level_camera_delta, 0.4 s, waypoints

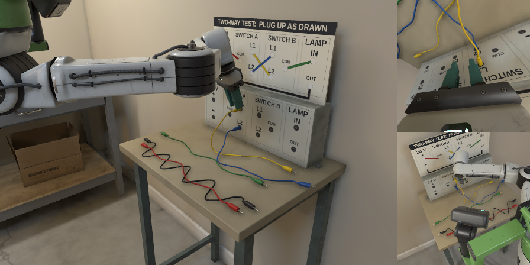R 123 333 1007, 31 94 15, -43 0 90, 26. Base. Camera 499, -1 40 92, 100 2 0

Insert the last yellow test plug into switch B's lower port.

R543515419501556500500 B500500500
